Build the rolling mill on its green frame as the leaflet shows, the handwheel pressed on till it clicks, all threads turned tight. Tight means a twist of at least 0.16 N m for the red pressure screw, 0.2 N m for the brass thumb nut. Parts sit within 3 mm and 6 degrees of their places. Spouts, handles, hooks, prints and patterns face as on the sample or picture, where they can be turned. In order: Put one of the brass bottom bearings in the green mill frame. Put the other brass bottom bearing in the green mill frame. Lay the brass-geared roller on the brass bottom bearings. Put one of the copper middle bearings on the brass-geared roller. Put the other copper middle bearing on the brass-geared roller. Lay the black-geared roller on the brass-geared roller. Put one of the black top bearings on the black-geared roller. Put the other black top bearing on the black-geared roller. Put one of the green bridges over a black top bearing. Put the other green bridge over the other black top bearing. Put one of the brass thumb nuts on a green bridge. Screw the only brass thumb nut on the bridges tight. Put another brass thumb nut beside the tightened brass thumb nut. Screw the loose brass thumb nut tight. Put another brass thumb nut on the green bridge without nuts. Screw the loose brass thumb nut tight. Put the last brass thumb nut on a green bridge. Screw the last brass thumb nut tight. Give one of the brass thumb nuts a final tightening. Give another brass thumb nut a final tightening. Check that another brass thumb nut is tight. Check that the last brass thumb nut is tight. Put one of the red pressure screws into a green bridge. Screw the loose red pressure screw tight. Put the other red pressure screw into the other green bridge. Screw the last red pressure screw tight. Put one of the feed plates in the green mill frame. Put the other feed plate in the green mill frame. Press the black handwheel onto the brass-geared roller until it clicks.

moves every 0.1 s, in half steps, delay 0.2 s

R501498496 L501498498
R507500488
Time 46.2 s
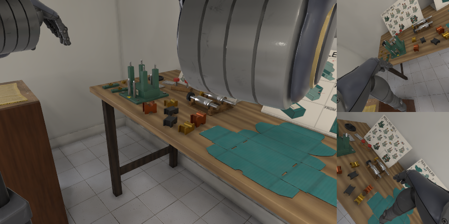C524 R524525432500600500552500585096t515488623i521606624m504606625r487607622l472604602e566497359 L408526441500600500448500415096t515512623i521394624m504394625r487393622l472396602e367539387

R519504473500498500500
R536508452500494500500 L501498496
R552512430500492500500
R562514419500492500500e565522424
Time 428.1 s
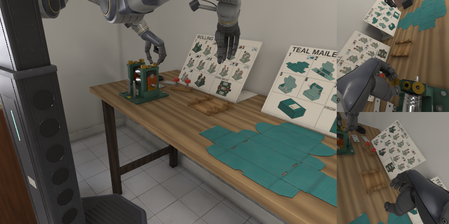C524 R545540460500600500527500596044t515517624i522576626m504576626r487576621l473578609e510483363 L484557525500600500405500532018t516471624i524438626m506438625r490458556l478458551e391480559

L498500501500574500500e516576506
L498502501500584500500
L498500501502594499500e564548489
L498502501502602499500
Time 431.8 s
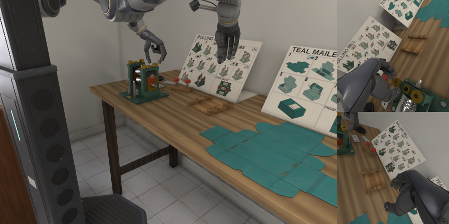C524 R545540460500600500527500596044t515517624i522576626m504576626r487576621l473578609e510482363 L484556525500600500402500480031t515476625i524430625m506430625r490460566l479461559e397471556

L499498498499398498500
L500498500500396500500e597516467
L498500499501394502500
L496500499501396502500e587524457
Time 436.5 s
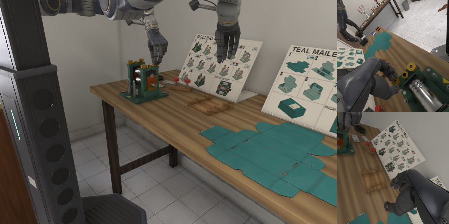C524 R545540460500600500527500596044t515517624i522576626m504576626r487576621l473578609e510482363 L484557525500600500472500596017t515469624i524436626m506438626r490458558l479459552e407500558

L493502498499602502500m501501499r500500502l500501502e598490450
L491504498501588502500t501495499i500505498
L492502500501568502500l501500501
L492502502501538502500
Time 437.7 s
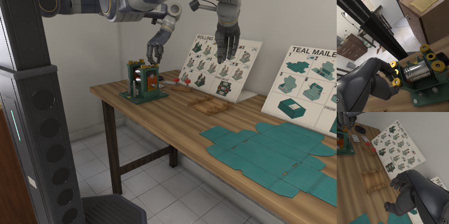C524 R545540460500600500527500596044t515517624i522576626m504576626r487576621l473578609e510482363 L484557525500600500565500576017t514470624i524436625m506439625r490458560l479460555e430498546

Lt501504500i500495500m500496500
Lt501505500m500492500r500500502l500500502
Lm500493501l500501503
Lt500502500i500498500r500500502
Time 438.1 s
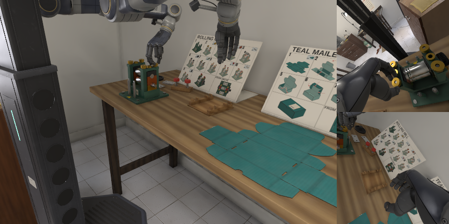C524 R545540460500600500527500596044t515517624i522576626m504576626r487576621l473578609e510482363 L484558525500600500565500576025t515474624i524432625m506435625r490458561l479460555e430499546

Lm500499500r500500502l500501502
Lr500500502l500500502
L496500499500496500500
L496500499500490500500r500501501
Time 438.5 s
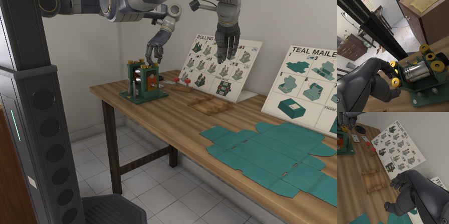C524 R545540460500600500527500596044t515517624i522576626m504576626r487576621l473578609e510482363 L484558525500600500565500576032t515477624i524430625m506430625r490459564l478461559e430499545

L498500499499480498500r500501501
L498500499501466498500e472500519
L496500501502440499500i500500501r500501501
L496500501500418500500e428510540
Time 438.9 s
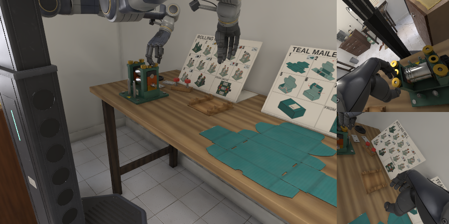C524 R545540460500600500527500596044t515517624i522576626m504576626r487576621l473578609e510482363 L484558525500600500552500585032t515477624i524430625m506430625r490459565l478461559e426499548

L498500499498410499500e418506541
L498502499499408498500
L498502499500406500500i500498500e411500531
L498498499499406498500
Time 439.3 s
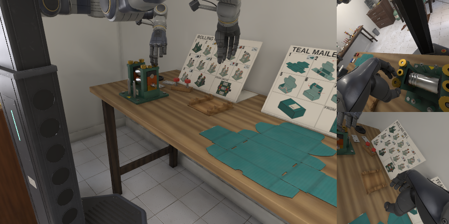C524 R545540460500600500527500596044t515517624i522576626m504576626r487576621l473578609e510482363 L484558525500600501490499600032t515477624i524430626m506430625r490460566l478461559e410500557

L496496501499408498500e420478518
Re503496503 L496498499499410498500e436456511
Re502504501 L498498499499414498500i500501500
L499498498499420498500e483408492
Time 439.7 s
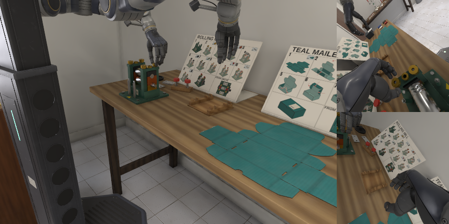C524 R545540460500600500527500596044t515517624i522576626m504576626r487576621l473578609e510482363 L484558525500600501428499570032t515477624i524429626m506430625r490460566l478461559e393495561

L500498500498430499500e509388481
L499498498498444499500
L499498498499456498500e525434478
L499504498500476500500
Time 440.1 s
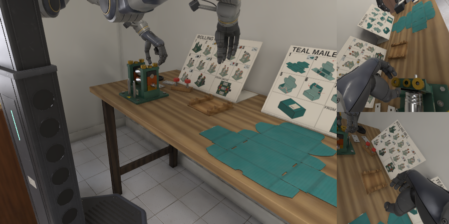C524 R545540460500600500527500596044t515517624i522576626m504576626r487576621l473578609e510482363 L484558525500600500403500525032t515477624i524430626m506430625r490460566l478461559e393473557

L498508499
hold
hold
hold
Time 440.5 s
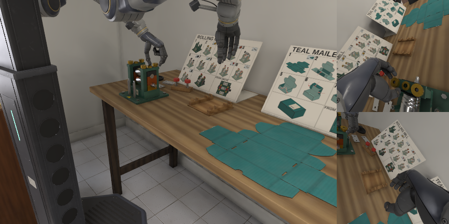C524 R545540460500600500527500596044t515517624i522576626m504576626r487576621l473578609e510482363 L484559525500600500401500514032t515477624i524430626m506430625r490460566l478461559e395470556

Lt500498500i500503500m500501501
Lt500495500i500506500m500504501
Lt500495500i500506500m500505500
Lt500495500i500506500m500506500
Lt500495500i500506500m500506500
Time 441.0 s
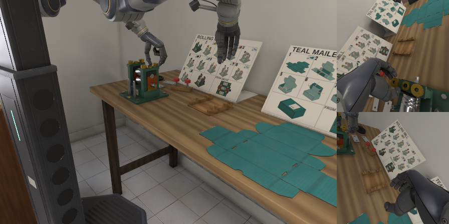C524 R545540460500600500527500596044t515517624i522576626m504576626r487576621l473578609e510482363 L484559525500600500401500514024t515473624i524435626m506433626r490460566l478461559e395470556

Lt500501500i500504500m500505500
Lt500496499i499503499m500502499
Lt501482494i498509496m500507496r500499498l501500499
Lt503469488i497514494m500513493r500500497l501500497
Lt504465485i497517493m499516492r500500497
Lr500500497l501500497
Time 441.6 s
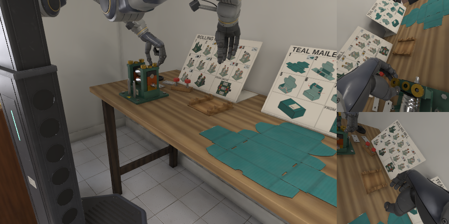C524 R545540460500600500527500596044t515517624i522576626m504576626r487576621l473578609e510482363 L484559525500600500401500514018t515471624i524439625m506438625r490460565l479461559e395470556

L498498501i497518493r500500497
Lr500500497l501499498
L496498501500508500500r500500497l500500498
L492500502500524500500
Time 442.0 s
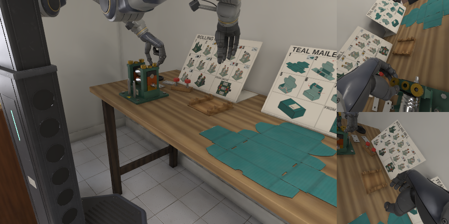C524 R545540460500600500527500596044t515517624i522576626m504576626r487576621l473578609e510482363 L484559525500600500401500515016t515470624i524439625m505438625r490460561l479461555e395470556

L490500503500534500500r500499497l500500498e474552518
L488498503500538500500e476560518
L488500501500538500500t501469486i497521492e483560513
L490500501500538500500r499499499l500499499
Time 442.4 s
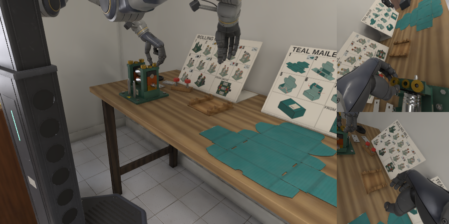C524 R545540460500600500527500596044t515517624i522576626m504576626r487576621l473578609e510482363 L484559525500600500405500532016t518468624i524437626m505438625r490460558l479460553e391480560

L489498499501538502500t497471487i497523491
L492498500501538502500
L492498500500538500500t495473488m502517492r500498499l500499499
L492498500500538500500e516528499
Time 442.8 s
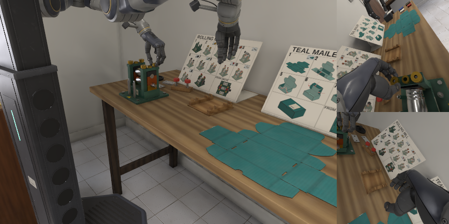C524 R545540460500600500527500596044t515517624i522576626m504576626r487576621l473578609e510482363 L483559525501600500416501554014t521466623i526437626m504438625r490459557l478459552e390489561

L492498500501538502500e529518498
L494498502501538502500
L494498502501540502500
L492498502501540502500
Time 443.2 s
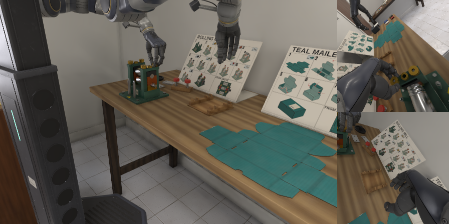C524 R545540460500600500527500596044t515517624i522576626m504576626r487576621l473578609e510483363 L483559526501600500437501577014t518467623i527438626m507435626r490457556l478458551e394497561

L492498502501538502500
L494498502502538501500e535504492
L492498502502528501500
hold
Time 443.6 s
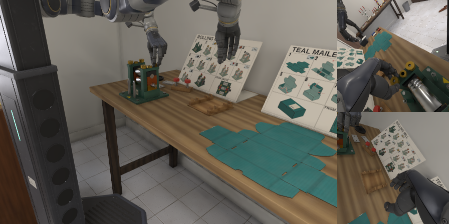C524 R545540460500600500527500596044t515517624i522576626m504576626r487576621l473578609e510482363 L484559526501600499460501592014t519467623i527438626m507436626r490457556l478458551e401500559

Lt496472487i494518492m498520490
hold
hold
L498498507e504512499
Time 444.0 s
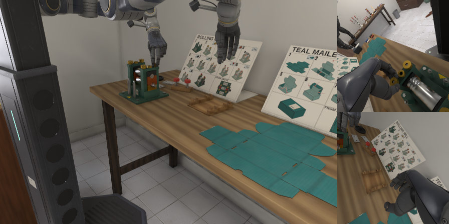C524 R545540460500600500527500596044t515517624i522576626m504576626r487576621l473578609e510482363 L483559525500600499469501595015t517467624i524440625m508435626r490457556l478458551e402500559

Le499540496
Le504556493
Li498517493e503558489
L498498509502500499500e506558486
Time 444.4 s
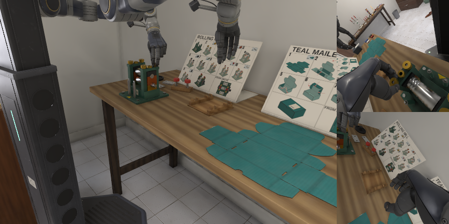C524 R545540460500600500527500596044t515517624i522576626m504576626r487576621l473578609e510482363 L483559525500600499469501595015t517467623i523440625m508435626r490457556l478458551e402508558

Le509556483
L498498507t497475490i497514495m498518492e513556480
L499498504t498489497i498506498m499508497e513540481
L501498502t500501500i499500500m500499500e513520488
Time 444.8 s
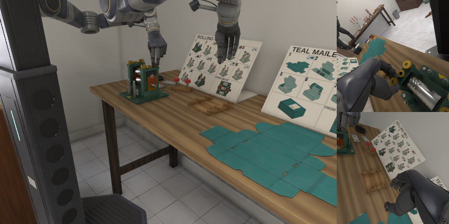C524 R545540460500600500527500596044t515517624i522576626m504576626r487576621l473578609e510482363 L483559525501600499469501595015t517467623i525440625m508435626r490457556l478458551e403521554

L502498501t500502500i500498500m500498500e511506495
L504500499502498499500t499503500i500498500m500497500
L503498497500474500500t499503500i500497500m500497500
L501498496501446502500t498507500i499493499m500495499r500501504l500501503
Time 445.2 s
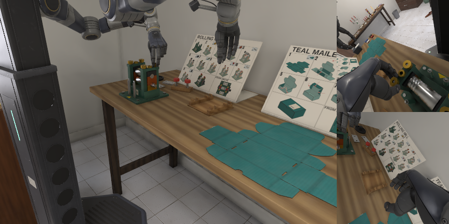C524 R545540460500600500527500596044t515517624i522576626m504576626r487576621l473578609e510482363 L484559525501600500468500595021t518470624i525436626m508432626r490457556l478458551e404524553

L497498497500430500500t498506500i499493499m499498499
L495498497500428500500i499495500r500502506l501502506e446518501
L496500499500428500500t499501500i499499500m499501500r500500504
L498500499500426500500r500499503l500500503
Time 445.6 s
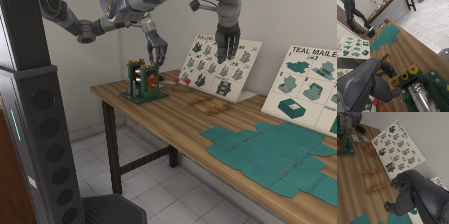C524 R545540460500600500527500596044t515517624i522576626m504576626r487576621l473578609e510482363 L484559525500600500433500575033t516477624i524430625m507428625r490458559l478460554e397528553

L499498498500426500500r500500502l500500502
L498498499500430500500
L498498499499452498500r500501501
L498498501499480498500r500501501l501500501
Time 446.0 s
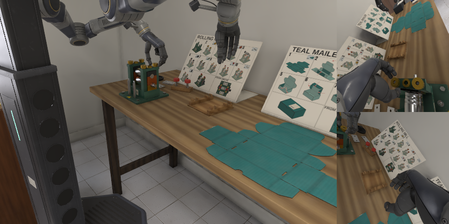C524 R545540460500600500527500596044t515517624i522576626m504576626r487576621l473578609e510482363 L484559525500600500403500523033t515477624i524429625m507429625r490459564l478461558e388532552

Lr500501501
Lr500501501
Lr500500501
Lr500500501
hold
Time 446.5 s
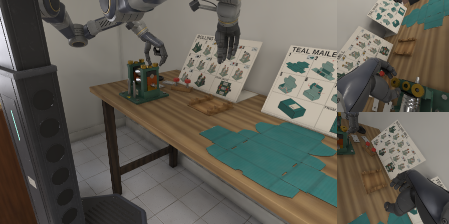C524 R545540460500600500527500596044t515517624i522576626m504576626r487576621l473578609e510482363 L484559525501600500401501514033t515477624i524429625m507429625r490460566l479461559e388532552

L496500499
hold
L496500499
hold
L498500499
Lt500496500i500504500m500505500
hold
Li500504500m500505500
Lt500497500i500504500m500505500
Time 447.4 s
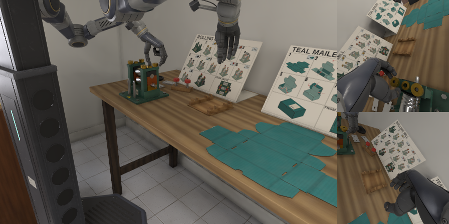C524 R545540460500600500527500596044t515517624i522576626m504576626r487576621l473578609e510482363 L484559525501600500401501514028t515475624i524432625m507432625r490460566l479461559e387532552

Lt500497500i500504500m500505500
Lt500497500i500504500m499500500
Lt500502500i500504500
Lt500490498i499504499m500506498r500500499
Lt502478493i498509497m500512495r500500497l500500497
Lm500511496
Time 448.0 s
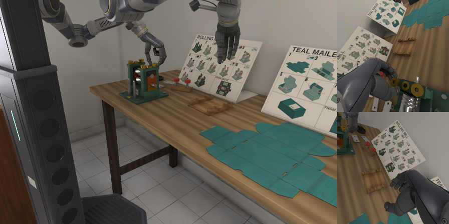C524 R545540460500600500527500596044t515517624i522576626m504576626r487576621l473578609e510482363 L484559525501600500401501514022t515473624i524437626m506435625r490460566l479461559e387532552

Lt502477492i499510496m499512495r500500497e501492504
L498498501502500501500r500500497l501499498
L496498501502504501500l501499498
L494498500500518500500r500500497l501499498
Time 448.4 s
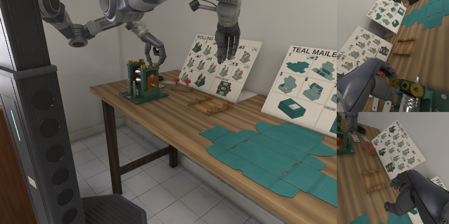C524 R545540460500600500527500596044t515517624i522576626m504576626r487576621l473578609e510482363 L484559525500600500401500514018t516470624i524438625m506437625r490460562l479461556e388531552

L490498501500532500500l500500498
L488498501500536500500t501476491i498511496m500514494r500499497l500500498
L488498501500538500500t501474489i497514495m500516492l500500498
L489498499500538500500t501472488i497517494m500518491r500499498
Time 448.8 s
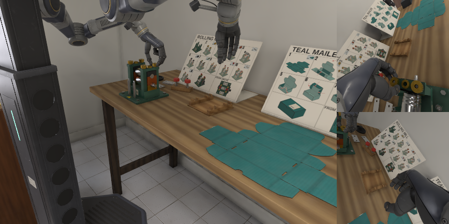C524 R545540460500600500527500596044t515517624i522576626m504576626r487576621l473578609e510482363 L484559525500600501404500527017t517469624i524437625m505437625r490460560l479460554e387531553

L491498498498538501500i497519493l500499499
L491498498499538502500t499473489r499499499l500499499
L491498498501540502500t497474489e521484506
L489498499501540502500e523484506
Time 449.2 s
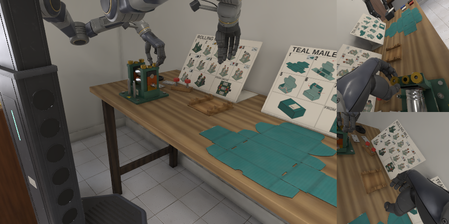C524 R545540460500600500527500596044t515517624i522576626m504576626r487576621l473578609e510482363 L484559526501600500416501555015t520467623i525435625m505437625r490459557l479459552e390530553

L489498499500538500500t494474489m500517492r500499499e524488503
L491498498500540500500
L491498498501540502500t492476489r500499499
L492498500501540502500
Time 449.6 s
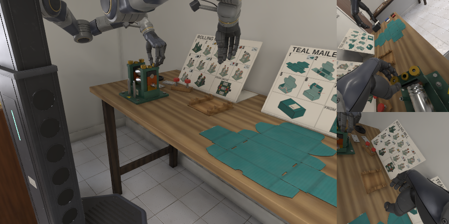C524 R545540460500600500527500596044t515517624i522576626m504576626r487576621l473578609e509482363 L484559526501600500434500575013t522465623i526435625m504438625r490458556l478459551e395527554

L492498500501540502500t490476489
L492498500501540502500
L490498501501534502500t487476489
L490498501501520502500
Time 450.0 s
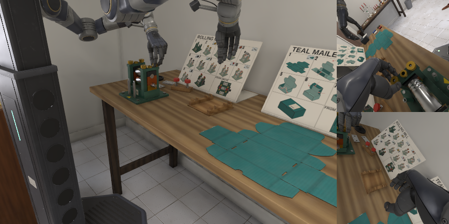C524 R545540460500600500527500596044t515517624i522576626m504576626r487576621l473578609e509482363 L484559526501600500454500589013t524465623i525435625m504439624r490457556l478459551e400525554

L489498499501510502500
Lt491476489i495522492
Lt502475490i495525491m501516493
Lt507489497i497515496m501509496
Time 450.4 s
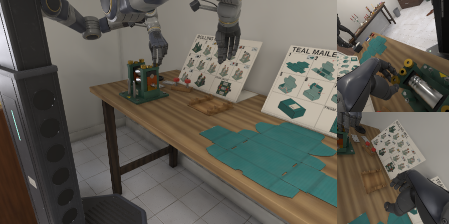C524 R545540460500600500527500596044t515517624i522576626m504576626r487576621l473578609e509482363 L485559526500600500468500595010t507463621i526434625m504441624r490457556l478459551e404524553

L485498500t507507504i500501500m500499500
L485498500t505516506i500495500m499495500
L487500498t505517506i500494500m499494500
L491498498t506517505i500494500m499496500e502492501
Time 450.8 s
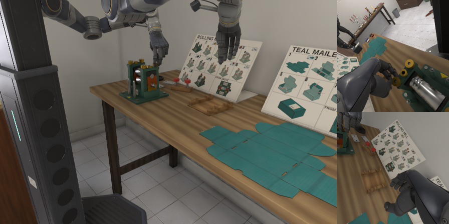C524 R546540460500600500527500596044t515517624i522576626m504576626r487576621l473578609e509482363 L485559525500600500469500595000t503451616i526436625m505442624r490457556l478459551e405523553

L496488499t507519505i500493500m500493500r500501501l500501501e505486503
L496474499t511522505i499496500m501492500r500503503l501502503e506484505
L498466499t508514503i498499500m502493500r500502506l500502505e506484505
L497468497t504505502m502496501r500501504
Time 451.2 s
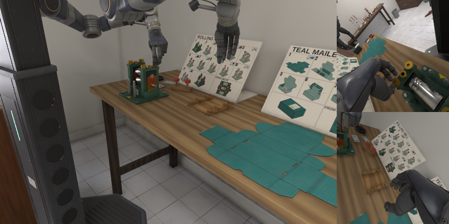C524 R545540460500600500527500596044t515517624i522576626m504576626r487576621l473578609e510482363 L484556525500600501469499595024t509470622i526428625m504434625r490458557l478459552e405521554

L497480497t501499501r500500503l500500502
Lr500500502l501500502
Lr500500502
Lt501500500r500500502
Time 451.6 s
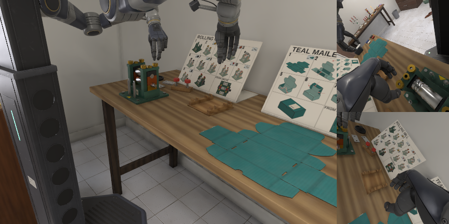C524 R545540460500600500527500596044t515517624i522576626m504576626r487576621l473578609e510482363 L484551525500600501469499595035t514478625i524428625m506429625r490460562l478461556e406519554

L495500497500496500500r500500502l500500502
L489496491499484498500r500500502
L479494485499470498500r500500502
L469492480500456500500
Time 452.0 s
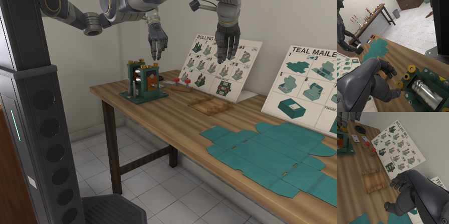C524 R545540460500600500527500596044t515517624i522576626m504576626r487576621l473578609e510482363 L483551524500600500464500593034t515478625i524428625m506428626r490460565l478461559e404520555

L465494473500446500500e435518505
L464498471499442498500e432518502
L465508473500444500500e437520498
L467526474498448501500e445528489
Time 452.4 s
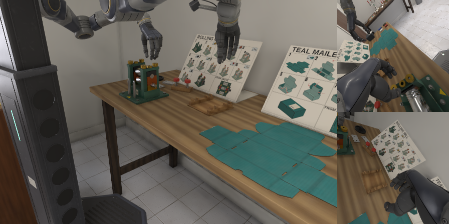C524 R545540460500600500527500596044t515517624i522576626m504576626r487576621l473578609e510482363 L478550520500600501436500577034t515478625i524428625m506428626r490460566l478461559e394523555

L473538479498458501500e454532485
L486538489499478498500e473528485
L495530497
L498516499
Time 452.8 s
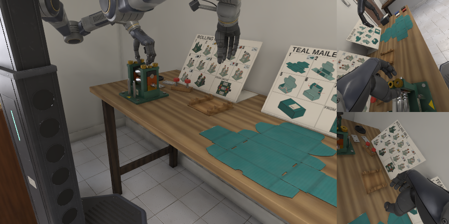C524 R545540460500600500527500596044t515517624i522576626m504576626r487576621l473578609e510482363 L472556515500600500414500551034t515478625i524428625m506429626r490460566l478461559e382529554

hold
hold
Lt500497500i500502500m500503500
Lt500494500i500505500m500505500
Lm500505500
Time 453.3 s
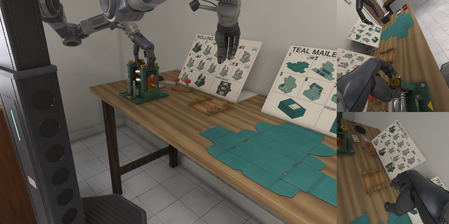C524 R545540460500600500527500596044t515517624i522576626m504576626r487576621l473578609e510482363 L472559515501600500413501550034t515478625i524429625m506429626r490460566l478461559e380532552

Lt500495500i500505500m500506500
Lt500495500i500505500m500505500
Lt499500500i500505500m500506500
Li500505500m500501500
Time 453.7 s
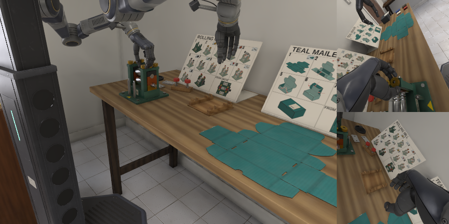C524 R545540460500600500527500596044t515517624i522576626m504576626r487576621l473578609e510482363 L472559515501600500413500550022t515472625i524435625m506436626r490460566l478461559e380531552

Lt501488497i499504499m500505498r500500499
Lt503474491i498509496m500511494r500500497l501500498
Lt504463484i497515494m499516492
Li497516494m499516492r500500497l501500497
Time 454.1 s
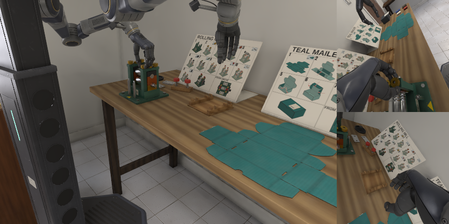C524 R545540460500600500527500596044t515517624i522576626m504576626r487576621l473578609e510482363 L472559515501600500413500550018t515471625i524438626m506437626r490460565l478461559e380531552

L498498499500500500500r500500497
L499498498501502502500m500516492r500500497l501500498
L498498499501512502500r500500497l500500498
L494498502500526500500r500500497l500500498
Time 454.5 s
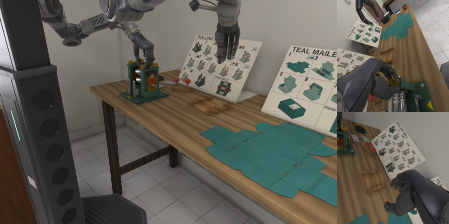C524 R545540460500600500527500596044t515517624i522576626m504576626r487576621l473578609e510482363 L471559515500600500414500550016t515469624i523437625m505438625r490460561l479461556e380531552

L492498502500534500500
L490498503500538500500i498518493r500499498l500499498
L490498503500538500500
L490498503500536500500t502468486m500518492
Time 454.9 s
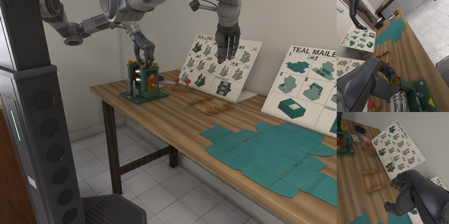C524 R545540460500600500527500596044t515517624i522576626m504576626r487576621l473578609e510482363 L471559515500600500425500567016t516468624i523436625m505437625r490460559l479461553e383530553

L490498503500536500500r499499499l500499499e525484507
L493498504501538502500e529480508
L495498504501538502500e533484505
L495498504500538500500m501519491r500499499l500499499
